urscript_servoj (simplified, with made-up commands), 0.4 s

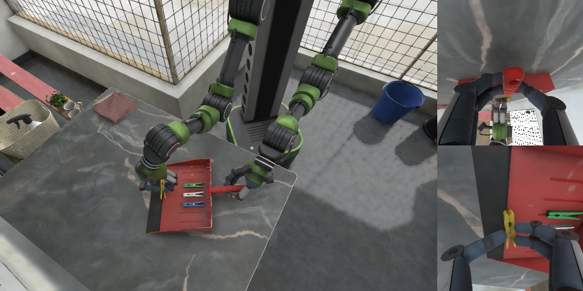R joints 41 37 88 -20 -92 -132, 552 -641 33, 21 7 -98, 0 100 7, 10, tips 0 -13 128, 12 14 130, -12 13 130. L joints -46 51 52 -1 -40 -133, 607 -417 50, 0 -66 -75, 97 -19 17, 17, tips 0 17 145, 12 -18 146, -12 -16 146. Torso joints 396. Camera 874 -507 767, -52 11 -84, 22 98 -1
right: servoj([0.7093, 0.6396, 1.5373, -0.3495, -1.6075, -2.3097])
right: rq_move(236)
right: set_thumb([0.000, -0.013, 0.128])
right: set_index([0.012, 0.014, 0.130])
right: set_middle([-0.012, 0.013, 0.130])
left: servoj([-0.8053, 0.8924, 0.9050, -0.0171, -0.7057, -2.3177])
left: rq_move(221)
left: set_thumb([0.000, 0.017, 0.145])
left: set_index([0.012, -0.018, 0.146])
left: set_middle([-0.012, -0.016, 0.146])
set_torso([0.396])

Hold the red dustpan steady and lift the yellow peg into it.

right: servoj([0.6437, 0.6171, 1.5074, -0.3428, -1.5567, -2.2974])
right: rq_move(255)
right: set_thumb([0.000, -0.010, 0.127])
right: set_index([0.012, 0.009, 0.127])
right: set_middle([-0.012, 0.010, 0.128])
left: servoj([-0.8056, 0.8920, 0.9068, -0.0173, -0.7065, -2.3178])
left: rq_move(252)
left: set_thumb([0.000, 0.003, 0.139])
left: set_index([0.012, -0.005, 0.141])
left: set_middle([-0.012, -0.004, 0.141])
